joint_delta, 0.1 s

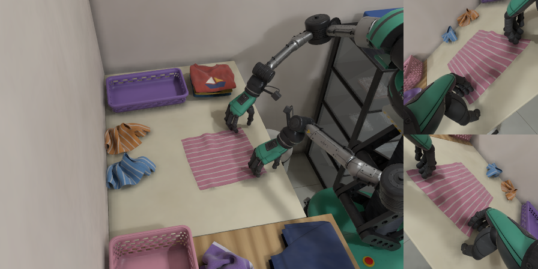R joints 66 60 -68 100 60 -56 24, 558 -242 779, -11 -3 -99, 95 30 -11, 44, tips 15 17 124, 21 76 126, 4 77 125, -13 77 121, -28 80 110. L joints 81 21 -88 93 42 -73 70, 537 -30 779, -10 1 -99, -99 13 10, 45, tips 15 -17 124, 21 -77 125, 4 -77 125, -13 -77 122, -28 -79 110. Torso joints 198. Base. Camera 926 780 1772, -15 -70 -69, -98 20 0

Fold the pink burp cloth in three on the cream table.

R497503499506498500504501t500500500i500501500m500500500r500500500l500500500 L499502500505499498502501t500500500m500500500r500500500l500500500
